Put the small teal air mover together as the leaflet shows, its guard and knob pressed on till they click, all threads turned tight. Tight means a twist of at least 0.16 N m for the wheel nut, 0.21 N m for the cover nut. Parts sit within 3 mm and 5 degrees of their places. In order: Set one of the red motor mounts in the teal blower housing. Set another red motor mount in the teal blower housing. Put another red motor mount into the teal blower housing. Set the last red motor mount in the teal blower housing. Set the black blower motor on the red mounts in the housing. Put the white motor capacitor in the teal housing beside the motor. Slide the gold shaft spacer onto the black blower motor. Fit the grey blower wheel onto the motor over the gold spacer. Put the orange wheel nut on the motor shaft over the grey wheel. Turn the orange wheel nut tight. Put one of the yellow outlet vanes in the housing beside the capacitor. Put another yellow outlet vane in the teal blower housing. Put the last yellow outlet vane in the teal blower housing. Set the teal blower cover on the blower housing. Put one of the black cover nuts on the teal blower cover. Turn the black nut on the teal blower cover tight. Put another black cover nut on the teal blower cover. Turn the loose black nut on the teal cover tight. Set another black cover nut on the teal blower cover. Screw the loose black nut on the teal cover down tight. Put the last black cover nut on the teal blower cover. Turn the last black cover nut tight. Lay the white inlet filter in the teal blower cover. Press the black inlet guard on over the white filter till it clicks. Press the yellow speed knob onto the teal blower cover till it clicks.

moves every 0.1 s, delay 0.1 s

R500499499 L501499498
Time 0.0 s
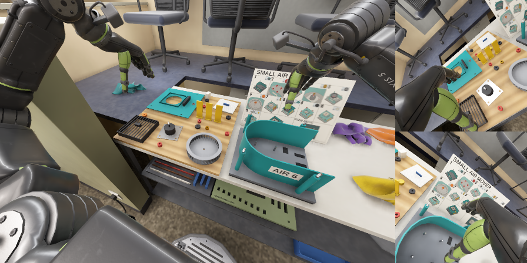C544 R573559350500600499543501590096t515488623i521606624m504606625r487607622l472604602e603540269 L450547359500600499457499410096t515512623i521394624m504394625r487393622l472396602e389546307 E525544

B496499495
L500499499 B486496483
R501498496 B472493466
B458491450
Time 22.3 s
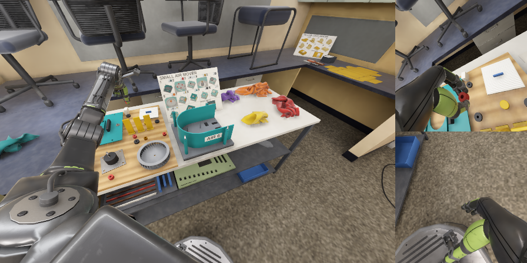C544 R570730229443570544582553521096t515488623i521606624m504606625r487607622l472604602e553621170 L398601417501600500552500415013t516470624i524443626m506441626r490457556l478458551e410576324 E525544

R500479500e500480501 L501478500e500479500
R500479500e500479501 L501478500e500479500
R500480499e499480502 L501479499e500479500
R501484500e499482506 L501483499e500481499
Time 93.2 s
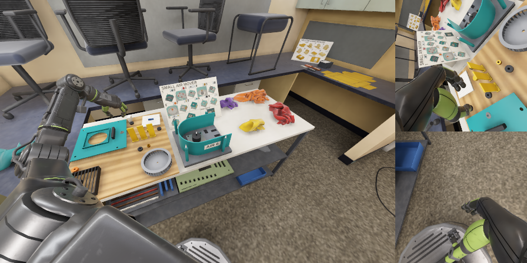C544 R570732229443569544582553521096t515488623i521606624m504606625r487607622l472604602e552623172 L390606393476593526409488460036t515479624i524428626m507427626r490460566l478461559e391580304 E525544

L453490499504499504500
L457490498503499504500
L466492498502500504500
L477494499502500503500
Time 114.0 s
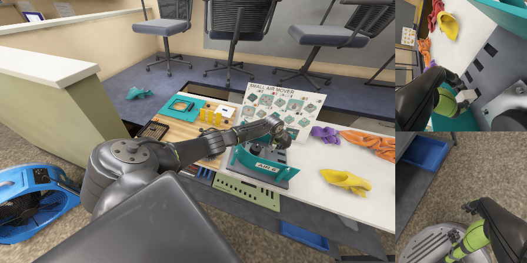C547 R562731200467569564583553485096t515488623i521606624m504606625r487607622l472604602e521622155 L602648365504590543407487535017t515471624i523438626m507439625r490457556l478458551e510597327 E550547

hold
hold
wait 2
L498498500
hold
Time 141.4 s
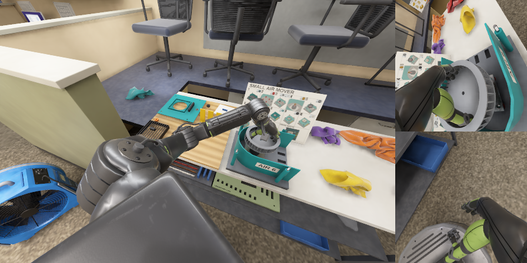C547 R562732200467569564583553485096t515488623i521606624m504606625r487607622l472604602e522622155 L574627360490597522401490501096t513498624i521384617m504390619r489385615l471381591e485602337 E550547

hold
hold
L500498499
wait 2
L499498499
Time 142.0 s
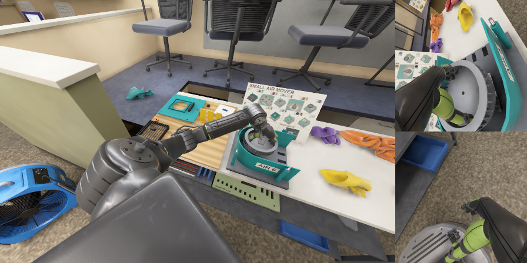C547 R562731200467569564583553485096t515488623i521606624m504606625r487607622l472604602e522622155 L574633360491597523400490501096t513498624i521384617m504390619r489385615l471381591e484603336 E550547

L498498499
hold
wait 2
L500499500
L501499501
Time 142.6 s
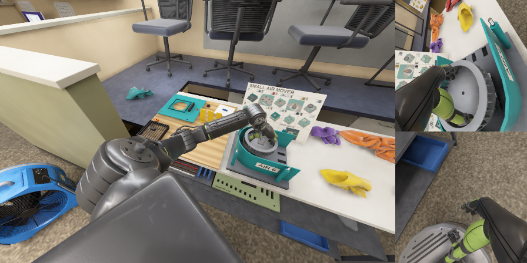C547 R562731200467569564583553485096t515488623i521606624m504606625r487607622l472604602e522622155 L573633360491597523400490501096t513498624i521384617m504390619r489385615l471381591e484603336 E550547

L502500501500500499500
L501502500
L500504500
L499504500
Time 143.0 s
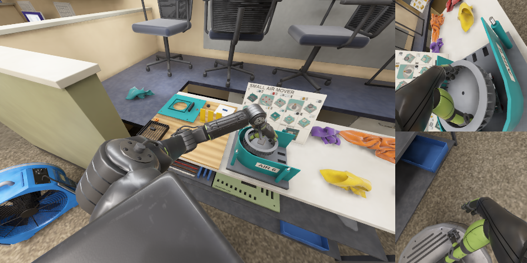C547 R562732200467569564583553485096t515488623i521606624m504606625r487607622l472604602e522622155 L574633360492597523400491501096t513498624i521384617m504390619r489385615l471381591e484604336 E550547

L499504499
L499505499
L500505500
L500504500
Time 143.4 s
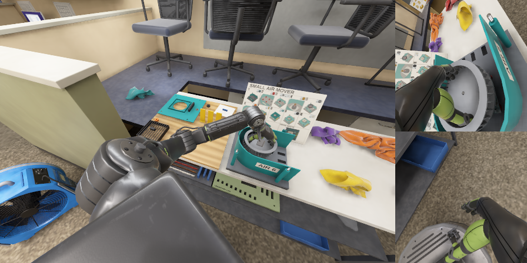C547 R562731200467569564583553485096t515488623i521606624m504606625r487607622l472604602e522622155 L574636360491597523400491501096t513498624i521384617m504390619r489385615l471381591e484604335 E550547

L500504499
L499504499
L499504499
L499503500
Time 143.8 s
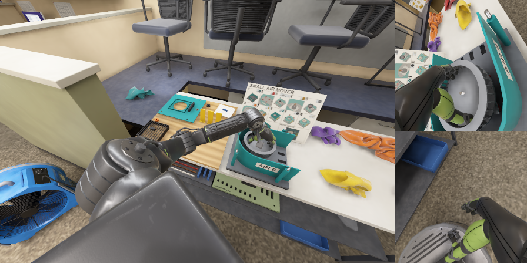C547 R562732200467569564583553485096t515488623i521606624m504606625r487607622l472604602e522622155 L574638360491597523400491501096t513498624i521384617m504390619r489385615l471381591e484605335 E550547

L500502500
hold
L500499500
hold
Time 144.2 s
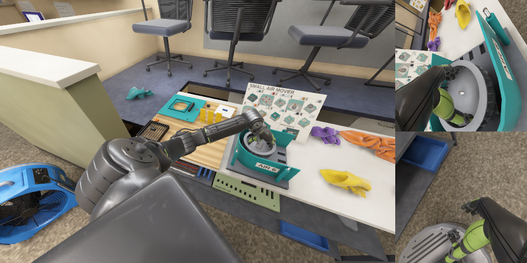C547 R562732200467569564583553485096t515488623i521606624m504606625r487607622l472604602e522622156 L574639360492597523400491501096t513498624i520384617m504390619r489385615l471381591e484605335 E550547

hold
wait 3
L499498499t502523494i500506504m500501504r498508505l501511509
Lt502505499i500513507m500508506r498512506l501517513
L499498500t502489501i500520508m500512506
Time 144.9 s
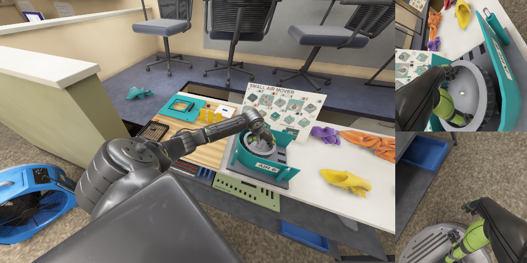C547 R562732200467569564583553485096t515488623i521606624m504606625r487607622l472604602e522622155 L574639360492597523400491501096t513499624i520385618m504391620r489386616l471383592e484605334 E550547

L498498500t502473500i500523506m500513503
Lt502473501i500518504m500514501r500503501l500503502
Lt501476501i500516504m500511500r500506501l500505503
L500499500t500520500i501497499m500501499r500509500l500507503
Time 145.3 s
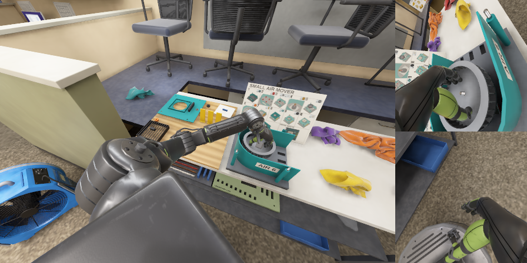C547 R562731200467569564583553485096t515488623i521606624m504606625r487607622l472604602e522622156 L574639360492597523400491501057t515480624i520410626m504406626r487397621l472398604e484605335 E550547

Li501493497
Li501489495
Li500492497l501502501
L500496500i500499500
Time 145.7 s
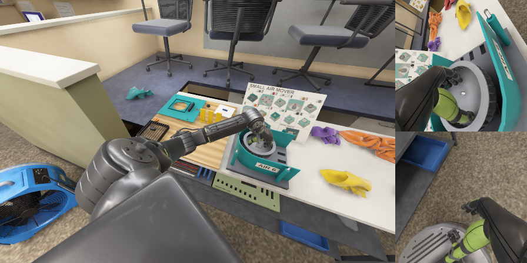C547 R562732200467569564583553485096t515488623i521606624m504606625r487607622l472604602e522622156 L574639360492597523400491501075t515497625i521407625m504407625r487406621l472405607e484605335 E550547

L500488500
L498478500i500503501l500499500
L493468502500499500500i500502501
L488466506500496500500
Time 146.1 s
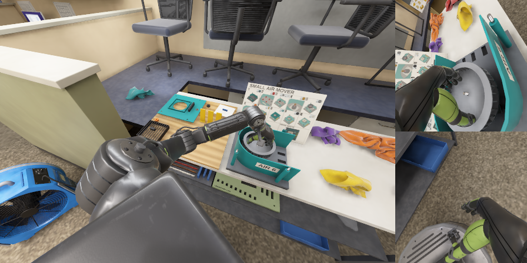C547 R562732200467569564583553485096t515488623i521606624m504606625r487607622l472604602e522622155 L574634360492597523400491501078t515500625i521406625m504407625r487406621l473406607e484604336 E550547

L480474510499490499500
L474486512498485499500
L468495515498483499500
L466498517499482499500
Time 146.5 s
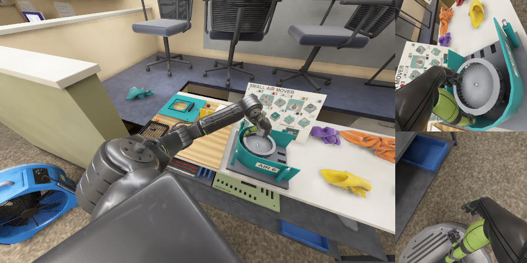C547 R562732200467569564583553485096t515488623i521606624m504606625r487607622l472604602e522622156 L566623364490597520401492488078t515500625i521407626m504407625r487406621l473405607e479602339 E550547

L465499517499482499500
L465498517499482499500
L465498517498482499500
L465499517498482499500
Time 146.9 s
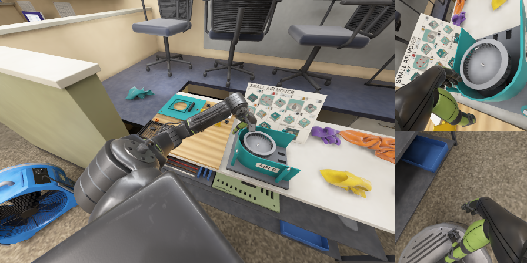C547 R562731200467569564583553485096t515488623i521606624m504606625r487607622l472604602e522622155 L551623371487598516408494462078t515500625i521407626m504407625r487406621l473405607e468603339 E550547

L466499517499483499500
L466498516499483500500
L465498517499482500500
L466500516499483499500
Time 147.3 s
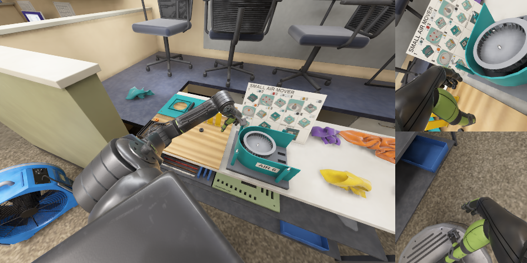C547 R562731200467569564583553485096t515488623i521606624m504606625r487607622l472604602e522622155 L536622378485598510421494439078t515500625i521407626m504407625r487406621l473405607e458602339 E550547

L469505514499484499500
L476511511499487500500
L487517507
L496518502
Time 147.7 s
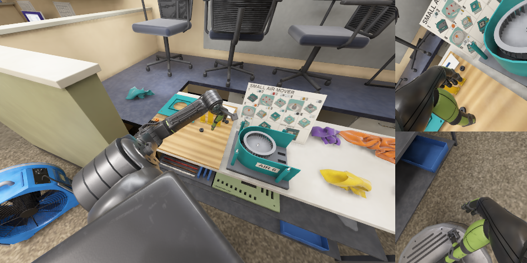C547 R562731200467569564583553485096t515488623i521606624m504606625r487607622l472604602e522622155 L523625384485599505437495423078t515500625i521407626m504407625r487406621l473405607e449602337 E550547

L500511500500500500500
hold
L501499499
hold
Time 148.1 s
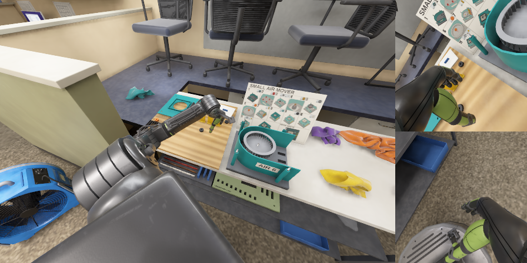C547 R562731200467569564583553485096t515488623i521606624m504606625r487607622l472604602e522622155 L522630385485599505438494422078t515500625i521407626m504407625r487406621l473405607e448604335 E550547

L501499499
hold
hold
L502499500
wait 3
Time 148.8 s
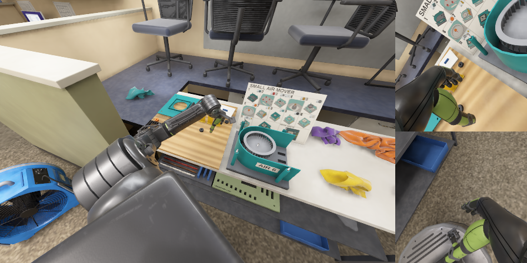C547 R562731200467569564583553485096t515488623i521606624m504606625r487607622l472604602e522622155 L523630385485599505438494422078t515500625i521407626m504407625r487406621l473405607e448604335 E550547

hold
Lt500502500i500497500m500498500r500503500
Lt500506500i501493500m500495501r500519496l501512503
Lt500510499i502489499m501490500r502548475l504540498
Lt500510499i502493500m502489500r502548456l507555474
Li502495499r505532454l505542452
Lt500503499r503509468l504515457
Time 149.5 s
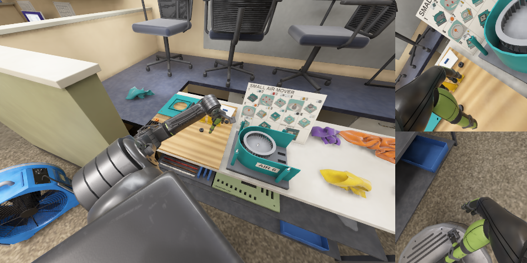C547 R562731200467569564583553485096t515488623i521606624m504606625r487607622l472604602e522622155 L523630385485599505438494422096t515509624i523396625m505398626r487450599l475447605e448604335 E550547

Lm500498500l500499479
Lm500499500r500500495l500499495
Lr500500498l501500498
hold
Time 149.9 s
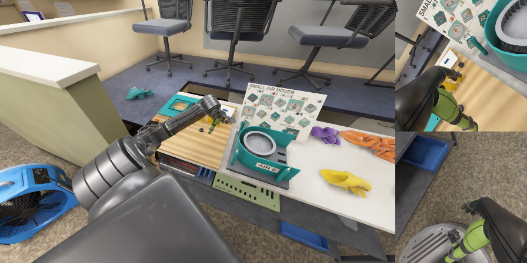C547 R562731200467569564583553485096t515488623i521606624m504606625r487607622l472604602e522622155 L523630385485599505438494422096t515512623i524395624m506394625r490460567l479462562e448604335 E550547

Ll501500498
hold
Lt500498501i500501501m500501500l500499498
L495500502500497500500t500483502i500512501m500512500
L486501506500494500500i500513501
L476502511500489499500i500512500m500511500
L468504515501485498500t500492500i500511500m500512500
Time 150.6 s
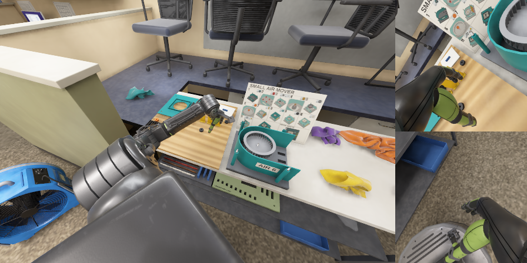C547 R562731200467569564583553485096t515488623i521606624m504606625r487607622l472604602e522622155 L520630386485599504441494419080t515499625i524405626m506403626r490460566l479461560e447603335 E550547

L462504517501483498500t500490500i500511500m500512500
L460504518501482499500t500489500i500512500m500512500
L460504518501482499500i500504500m500511500
L460504519501482499500t500499500i500505500m500505500
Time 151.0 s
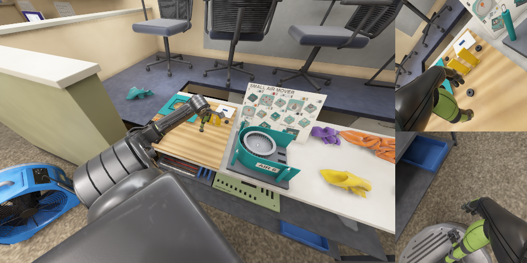C547 R562731200467569564583553485096t515488623i521606624m504606625r487607622l472604602e522622155 L505632393487599502462497408055t515488625i524418626m506416626r490460566l479461560e439603332 E550547

L460504519501482499500t500499500m500504500
L461504518501482499500t500499499i500502499m500502499
L461505518501482499500t500488498i499505499m500507498r500500498l500500498
L461505518501482498500t500496499i500503499m500502499r500500499l500500499
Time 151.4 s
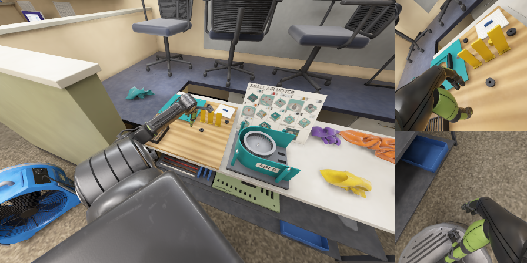C547 R562731200467569564583553485096t515488623i521606624m504606625r487607622l472604602e522622155 L488634401489599500488499401047t515485625i524423625m506423625r490460566l479461560e433602329 E550547

L460504518501482498500t500490499i500506500m500505500r500500498l500500498
L461504518501482499500t500505501i500498501m500497501r500500501l500500501
L461504518501482499500i500497501
L461504518501482499500
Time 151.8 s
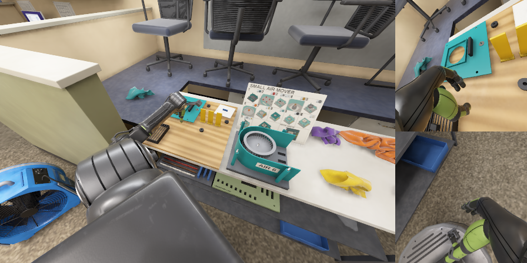C547 R562731200467569564583553485096t515488623i521606624m504606625r487607622l472604602e522622155 L470636409493600499515500401034t515476624i524427625m506428625r490460565l479461558e430603327 E550547

L461503518501482499500
L461503519501482499500
L460503519501481499500
L461504518501482499500
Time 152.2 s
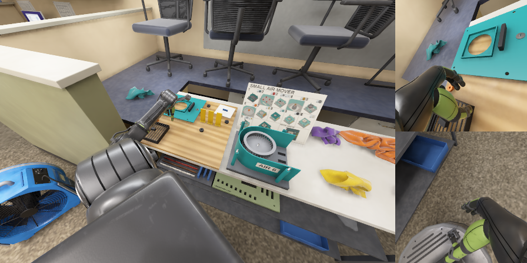C547 R562731200467569564583553485096t515488623i521606624m504606625r487607622l472604602e522622155 L456638416496600498537500407044t515483625i524424626m506424625r490460566l479461559e431602327 E550547

L461503518502482499500
L461503518502482499500
L464506517501483499500
L468511515501485500500
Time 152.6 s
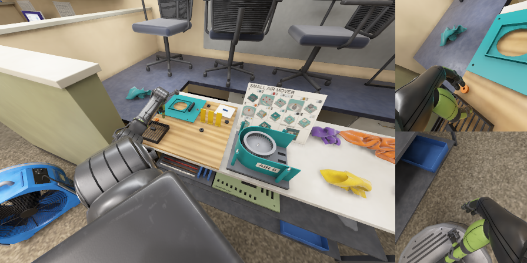C547 R562731200467569564583553485096t515488623i521606624m504606625r487607622l472604602e522622155 L436640425499600499564500423044t515483625i524424626m506424625r490460566l479461560e433599332 E550547

L478515510501489500500
L491518504
L500515501
hold
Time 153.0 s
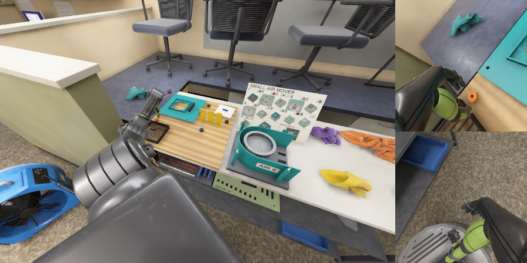C547 R562731200467570564583553485096t515488623i521606624m504606625r487607622l472604602e523622155 L426646429501600499575499434044t515483625i524424626m506424625r490460566l479461560e437597336 E550547

L501500500
hold
hold
L500502502
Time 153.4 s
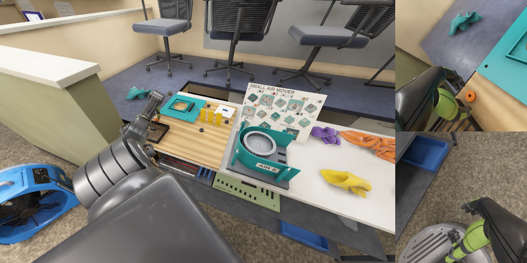C547 R562731200467569564583553485096t515488623i521606624m504606625r487607622l472604602e522622155 L426648429500600500575500434044t515483625i524424626m506424625r490460566l479461560e438597336 E550547

L498508505501500501500
L498513506
L500516503t500497500i500502500m500501500
L501514500t500493500i500506500m500505500
